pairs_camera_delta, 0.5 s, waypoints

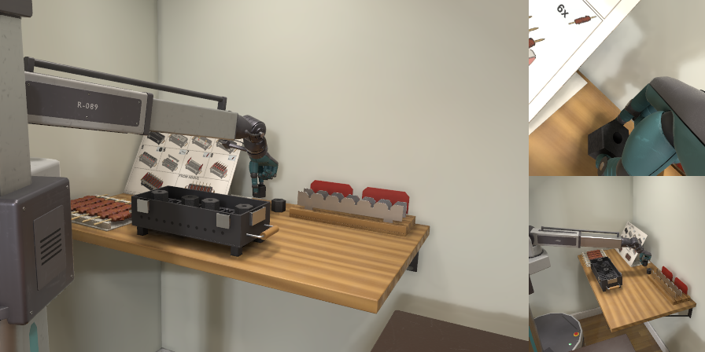R -16 37 1602, -2 98 21, 36 -19 91, 16, tips 15 20 122, 15 69 123, 7 32 71, -8 28 65, -17 31 56. Base. Camera 427, 3 -98 -20

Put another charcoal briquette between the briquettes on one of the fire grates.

position x=-22 y=-19 z=-115 rotation rx=+0.0 ry=-7.5 rz=-1.3 grip=-14 thumb thumb_x=+1 thumb_y=+17 thumb_z=-4 index index_x=+2 index_y=-15 index_z=-3 middle middle_x=+0 middle_y=+0 middle_z=-1 ring ring_x=+0 ring_y=+0 ring_z=-2 little little_x=+0 little_y=+0 little_z=+1 | base forward=+0 left=+0 turn_left=+0.0
